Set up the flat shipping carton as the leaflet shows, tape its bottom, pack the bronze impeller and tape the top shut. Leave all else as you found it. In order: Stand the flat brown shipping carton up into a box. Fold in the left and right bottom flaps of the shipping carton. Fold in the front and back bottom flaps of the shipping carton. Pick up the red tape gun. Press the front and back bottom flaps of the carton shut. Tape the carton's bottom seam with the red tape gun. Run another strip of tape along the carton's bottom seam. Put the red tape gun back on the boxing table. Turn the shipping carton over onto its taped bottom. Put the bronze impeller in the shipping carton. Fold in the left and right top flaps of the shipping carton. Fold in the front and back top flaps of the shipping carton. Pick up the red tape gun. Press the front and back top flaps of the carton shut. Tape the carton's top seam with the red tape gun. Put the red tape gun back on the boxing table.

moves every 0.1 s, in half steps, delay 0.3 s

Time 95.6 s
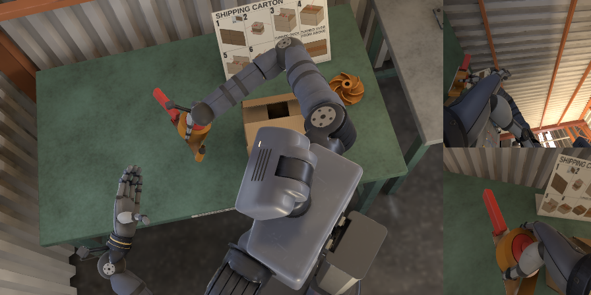C567 R433865423460589477510529595096t515492623i522609622m504608625r488606621l472605601e518801446 L418785340575446537535484408096t515536606i521370607m504369609r487369605l469375584e440839243

R509462471491476526500t496524501r502487503e552488509 L503500513
R507462469490476528500e550488508 L503500513
R506462471490476528500 L500502513
R507464469490476528500 L500502513
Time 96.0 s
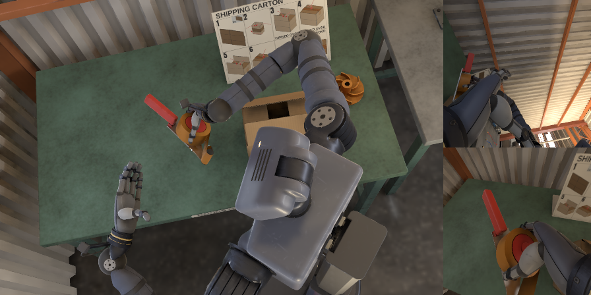C567 R434857416448578464485534593096t514492623i522609622m504608625r487607621l472605601e530799449 L418785343575446537535484408096t515536606i521370607m504369609r487369605l469375584e439839245

R506462471490476528500 L501502511
R507462469490474528500t497524502i498478506m500479502 L501502511
R507462469491474529500 L501500511
R506462471491476529500 L500500513
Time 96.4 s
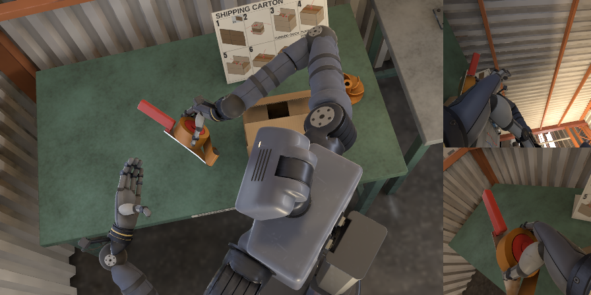C567 R435848409441563449462534586096t514492623i522609622m504608625r488607621l472605601e540796450 L418786346575446537535484408096t515536606i521370607m504369609r487369605l469375584e438840247

R506464471490476528500t498524502i498476506 L500502513
R504462470490476528500 L503502513
R503462471490476528500 L503502513
R504464470490476528500 L501500511
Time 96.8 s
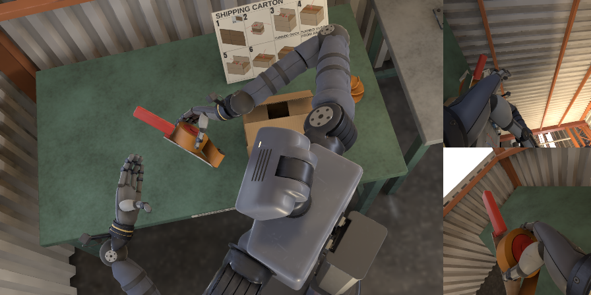C567 R436840402441547434440529575096t514491623i521610622m503608625r487606621l472605601e548795450 L418786349575446538535484408096t515536606i521370607m504369609r487369605l469375584e437840249

R504464470490476528500 L500500513
R504462470490476528500 L501502514
R501462470491474529500 L503502513
R501462470491474529500 L501502511
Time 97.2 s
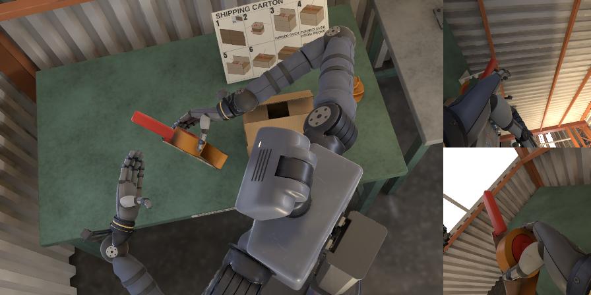C567 R436832395446530421423519560096t514491623i521610622m503608625r487606622l472605601e553797449 L418786352575446537535484408096t515536606i521370607m504369609r487369605l469375584e437841252

R503462468490476528500 L500500513
R503464468490478528500 L500500513
R501466470491478526500 L501502511
R500470474492480522500t499524501i498475505r503487503 L501502508
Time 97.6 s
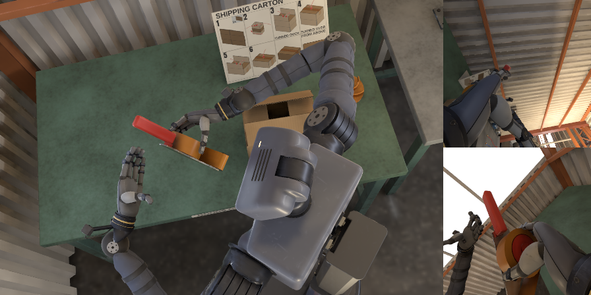C567 R437824388457515411410505544096t514491623i521610622m503607625r487606622l472605601e553801447 L419787355575446538535484408096t515536606i521370607m504369609r487369605l469375584e436841254

R501474480493484518500 L501500506
R501482486495490512500 L502500504
R500490490498494506500
R501494496 L502500501
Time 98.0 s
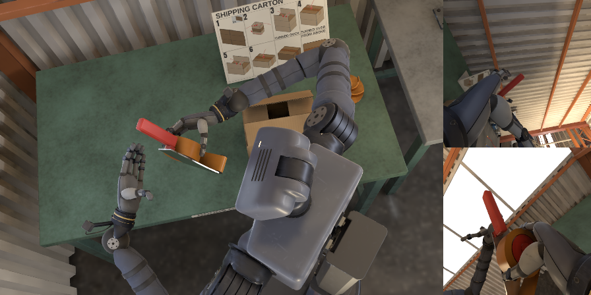C567 R438817382470503405405490529096t514491623i521609622m503607625r487606622l472605601e550807445 L419787357575446537535484408096t515536606i521370607m504369609r487369605l469375584e435841256

R501496498499500502500
R500498500499500502500
hold
hold
